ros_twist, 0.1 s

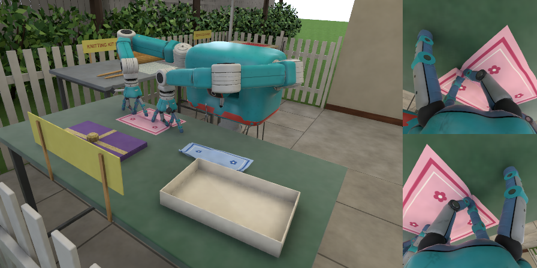R 340 -326 815, -1 4 -100, -99 -10 0, 0, tips 0 -5 125, 76 0 122, 0 2 126, -76 0 122. L 339 -113 810, 0 -4 -100, 99 10 -1, 0, tips 0 -8 119, 80 0 120, 0 -21 121, -76 0 122. Base. Camera 1061 631 1284, -71 -54 -44, -62 78 5

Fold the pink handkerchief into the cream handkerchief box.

right_twist: {linear: {x: -0.002, y: 0.005, z: 0.024}, angular: {x: 0.00, y: 0.00, z: 0.00}}
right_gripper: {position: 0.000}
right_thumb: {thumb_x: 0.000, thumb_y: 0.000, thumb_z: 0.000}
right_index: {index_x: 0.000, index_y: 0.000, index_z: 0.000}
right_middle: {middle_x: 0.000, middle_y: 0.000, middle_z: 0.000}
right_ring: {ring_x: 0.000, ring_y: 0.000, ring_z: 0.000}
left_twist: {linear: {x: 0.012, y: -0.003, z: 0.024}, angular: {x: 0.00, y: 0.00, z: 0.00}}
left_gripper: {position: 0.000}
left_thumb: {thumb_x: 0.000, thumb_y: 0.000, thumb_z: 0.000}
left_index: {index_x: 0.000, index_y: 0.000, index_z: 0.000}
left_middle: {middle_x: 0.000, middle_y: 0.000, middle_z: 0.000}
left_ring: {ring_x: 0.000, ring_y: 0.000, ring_z: 0.000}
cmd_vel: {linear: {x: 0.000, y: 0.000}, angular: {z: 0.00}}
